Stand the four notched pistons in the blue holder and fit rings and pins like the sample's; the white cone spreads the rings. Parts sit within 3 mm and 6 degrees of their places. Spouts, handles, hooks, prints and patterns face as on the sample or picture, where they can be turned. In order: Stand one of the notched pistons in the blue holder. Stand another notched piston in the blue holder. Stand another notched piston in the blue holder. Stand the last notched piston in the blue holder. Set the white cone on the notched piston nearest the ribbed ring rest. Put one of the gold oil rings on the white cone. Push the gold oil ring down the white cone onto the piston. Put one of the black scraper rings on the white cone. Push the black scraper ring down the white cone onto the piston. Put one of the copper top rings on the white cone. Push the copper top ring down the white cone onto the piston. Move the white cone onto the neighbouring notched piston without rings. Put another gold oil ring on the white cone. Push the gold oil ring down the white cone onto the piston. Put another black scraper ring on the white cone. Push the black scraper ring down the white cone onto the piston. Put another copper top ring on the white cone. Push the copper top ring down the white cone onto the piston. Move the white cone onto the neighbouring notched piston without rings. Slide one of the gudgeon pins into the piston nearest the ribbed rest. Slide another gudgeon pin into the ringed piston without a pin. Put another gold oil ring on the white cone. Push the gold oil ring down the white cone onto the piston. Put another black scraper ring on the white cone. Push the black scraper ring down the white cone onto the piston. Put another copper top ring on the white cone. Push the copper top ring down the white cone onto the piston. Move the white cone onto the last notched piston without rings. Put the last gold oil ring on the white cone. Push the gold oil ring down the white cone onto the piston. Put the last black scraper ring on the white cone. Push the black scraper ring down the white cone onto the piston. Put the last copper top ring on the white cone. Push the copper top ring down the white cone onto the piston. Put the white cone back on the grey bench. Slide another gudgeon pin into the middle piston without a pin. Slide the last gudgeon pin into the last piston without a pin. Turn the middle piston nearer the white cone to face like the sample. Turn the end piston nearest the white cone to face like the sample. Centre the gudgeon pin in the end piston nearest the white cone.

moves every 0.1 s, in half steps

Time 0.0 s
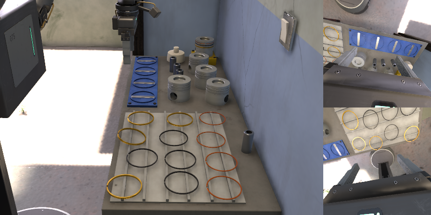C528 R476598513500600500498500400110e430506465 L469603629500600500502500600110e409521643

hold
R497502488500504500500
R496504470500510500500
R492506446500518500500
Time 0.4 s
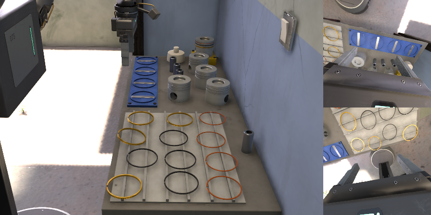C528 R476598510500600500495500400110e430506462 L469604629500600500502500600110e409521643

R489508423500528500500e505494429
R488512408500534500500e511502410
R488514400500536500500e515510399
R488514398500536500500e513516393
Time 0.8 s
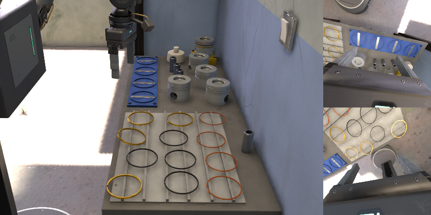C528 R473601489500600500468501405110e432506444 L469603629500600500502500600110e409521643

R486512399500536500500e509520392
R486512401500538500500e506526394
R486512399498538500500e497526400
R486512399498536502500e493532403
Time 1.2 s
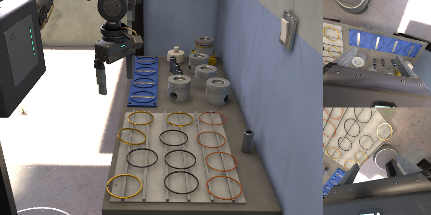C528 R471604467500600500444500417110e433511421 L469603629500600500502500600110e409521643

R486512399498538502500e490540400
R486514401500538500500e483542405
R486514401500536500500e471534416
R486512399498536500500e470538419
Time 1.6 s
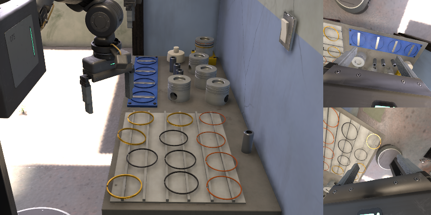C528 R468606446500600501423501436110e429519401 L470603629500600500502500600110e409521643

R486512401498536500500e470542420
R486514399498538500500
R488514398498538500500
R487512405498536500500
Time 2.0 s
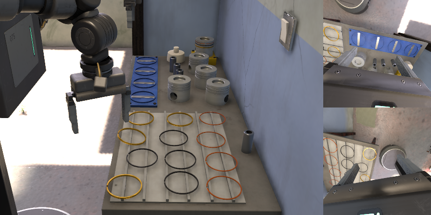C528 R466609424500600500409500459110e422528384 L469603629500600500502500600110e409521643

R489510410500532500500e453520455
R490508426500526500500e460512468
R493506450498518498500
R496504474498510498500
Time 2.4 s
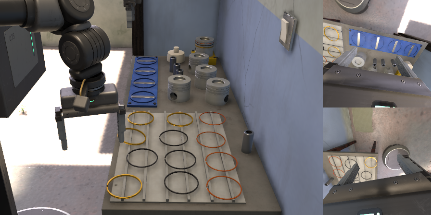C528 R464611411500600500403501475110e414532376 L469603629500600500502500600110e409521643

R500500490
hold
hold
hold
hold
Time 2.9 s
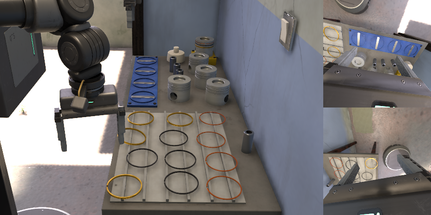C528 R464611410501600500403501476110e413532376 L469603629500600500502500600110e409521643

L498498502500500498500
L497498507497502497500
L497498513497502495500
L496498517497504495500
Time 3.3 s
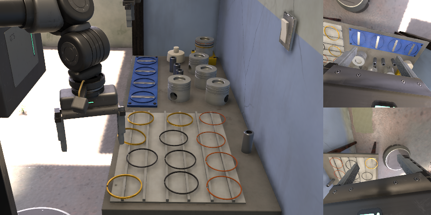C528 R464611410501600500403501476110e413532376 L469603631503600498503502600110e407522645

L496498519496506493500e473508516
L494498522494506489500e464514522
L493500524493506487500e457520530
L493502526491508486500e456526532
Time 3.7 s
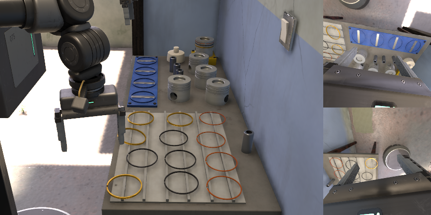C528 R464611410500600500403501476110e413532376 L468603635511599494509506599110e399525650

L496504528490510484500e454532535
L497508525490512482500e453540537
L499512523489514480500e451546539
L500514518489516478500e453554539
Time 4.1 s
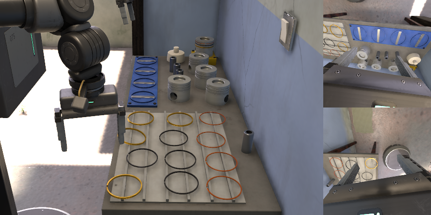C528 R464611410500600500403501476110e413532376 L467605641523596484519512597110e389533658

L505518511491520475500e457562538
L509522504490522473500
L516524497490524473500
L524526487490526472500
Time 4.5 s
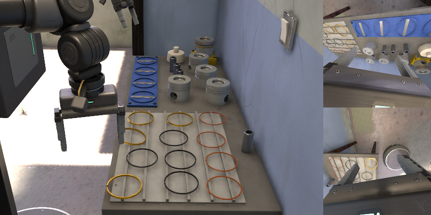C528 R464611410501600500403501476110e413532376 L469609641536589473535513593110e381549666

L532528477492526471500
L539532465493528469500e506594525
L547536455497528468500e523600520
L557540441501530469500e542606515
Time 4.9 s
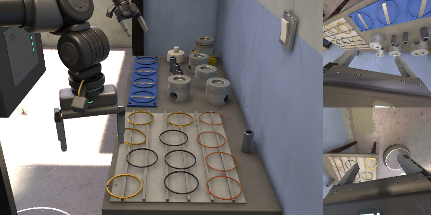C528 R464611410501600500403501476110e413532376 L477616635549578461556507583110e382568671

L566542426506532470500e561600505
Re500498502 L571540411510534469500e577590496
L573540394514536470500e589584485
L576526379520538469500e609568472
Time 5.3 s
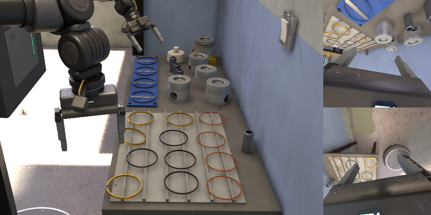C528 R464611410501600500403501476110e413532376 L494625613554569452576483562110e398588671

L573516367526540468500e619548462
L570502360531540465500e624530450
L562488353535542462500e628508439
L553476351540544458500e626486430
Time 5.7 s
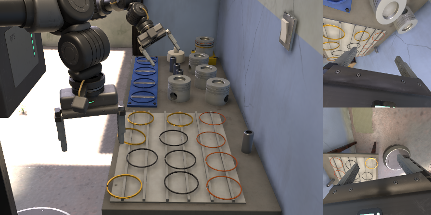C528 R464611410501600500403500476110e413532376 L508626587556567451583455534110e425595661

L542464356544542458500e619470425
L531458360547542455500e611452416
L519458371549542454500e594434414
L508460379552542456500e581422413
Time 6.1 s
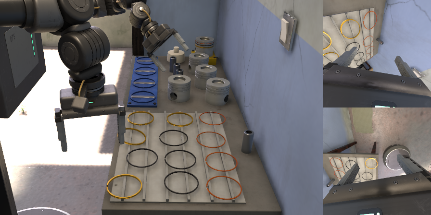C528 R464611410501600500403501476110e413532376 L515618557562564455567427488110e449586644

L493470395555542459500e570416409
L483482412559540462500e556412410
L473498434560538466500e539412418
L470508457559536471500e526414423
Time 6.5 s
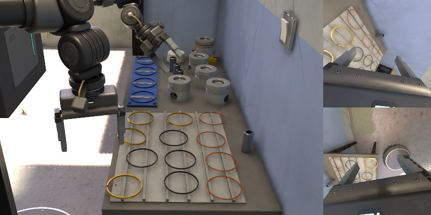C528 R464611410500600500403500476110e413532376 L513614538567564463535428440110e461567625

L469516480558532477500e515420429
L473520500553526482500e507426437
L478518513552522485500e501432440
L482514522548520485500e495438450
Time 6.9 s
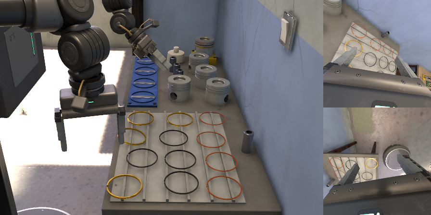C528 R464611410501600500403501476110e413532376 L507617537571566475510456411110e464551611

L486510528545518488500e492444455
L490504531539514490500e490450461
L494502530535510490500e491458461
L496500528529508492500e491466469
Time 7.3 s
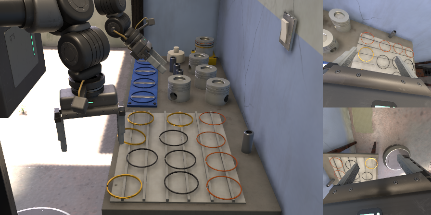C528 R464611410500600500403501476110e413532376 L505619543574566489496487401110e462541603

L499498525523506493500e491472475
L498498519518504496500e492478481
L499498515512502497500e495484487
L500498508508502498500
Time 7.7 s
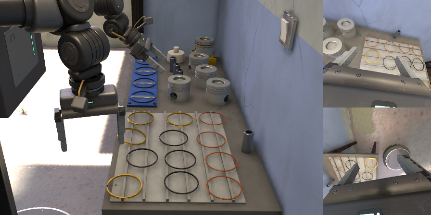C528 R464611410501600500403501476110e413532376 L505618547576564494493499400110e460536598

hold
hold
hold
B504500505
B515500517
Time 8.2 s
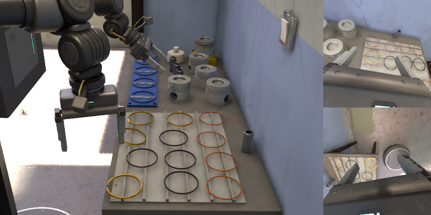C528 R465611410501600500403501476110e414532376 L505618548576564495493500400110e460536598

B530501535
R511502506 L510506506 B543502550
R516504507 B552503561
R510502506498500502500 B558503567
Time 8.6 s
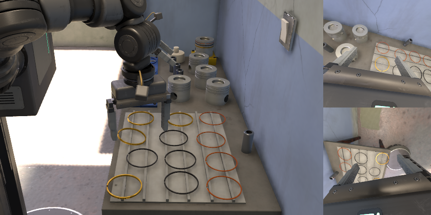C528 R495611426501600500407501463110e449532385 L515618568576564505506500400110e464536612

B559504569
B556503565
L496498501500498500500 B549503556
B538502543
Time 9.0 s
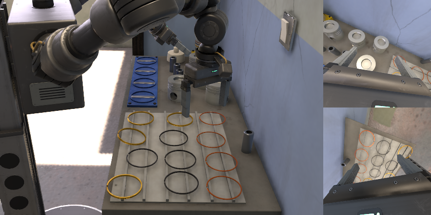C528 R529611452500600500415500447110e496532406 L525619595574565518524500403110e467536631

B523501527
L493494495 B509501509
R488494490 L492492490
hold
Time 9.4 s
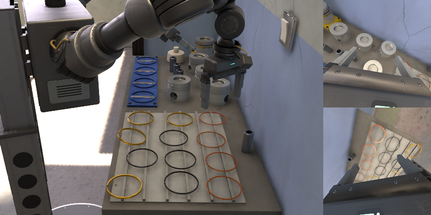C528 R541611463500600500419500442110e507532413 L528618606573565523531500405110e468536636

hold
hold
hold
R498500500
